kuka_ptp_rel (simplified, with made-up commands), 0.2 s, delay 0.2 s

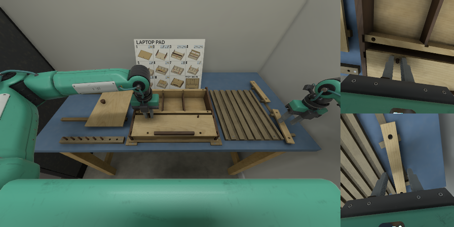R joints 111 91 -116 105 -91 85 25, 448 -584 36, 0 1 -100, -20 -98 0, 46. L joints 88 36 -89 121 -92 90 84, 463 101 65, 0 0 -100, 0 -100 0, 17. Torso joints 585. Base. Head 0 52. Camera 129 -2 504, 62 0 -79, 0 -100 0

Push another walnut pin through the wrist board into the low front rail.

R: PTP_REL {A1 0.05, A2 0.02, A3 0.05, A4 0.15, A5 -0.04, A6 0.10, A7 0.13}
L: PTP_REL {A1 0.23, A2 5.30, A3 0.78, A4 3.90, A5 0.82, A6 0.55, A7 -1.38}
L: GRIP(20.7)
